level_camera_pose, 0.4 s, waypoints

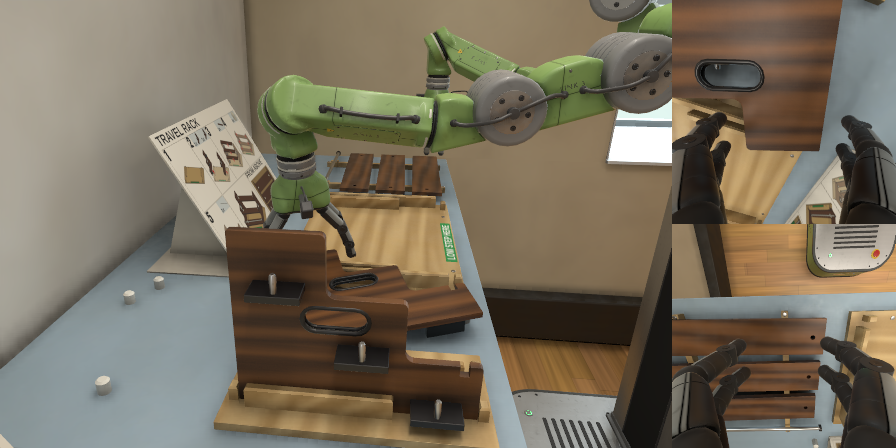R 262 326 1354, 0 100 0, -13 0 -99, 82, tips 18 -49 147, 18 49 147, -18 49 147, -18 -49 147. L -49 374 789, 7 99 14, -98 10 -16, 126, tips 18 72 147, 18 -72 147, -18 -72 147, -18 72 147. Base. Camera 458, 0 38 93, 100 0 0
R565581588500600500487500401082t500500500i500500500m500500500r500500500 L488594447507599514402510484126t500500500i500500500m500500500r500500500 B500500500

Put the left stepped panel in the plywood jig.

Rr500499500 L489602449508599514402510484091t500483504i500527505m500527505r500473505
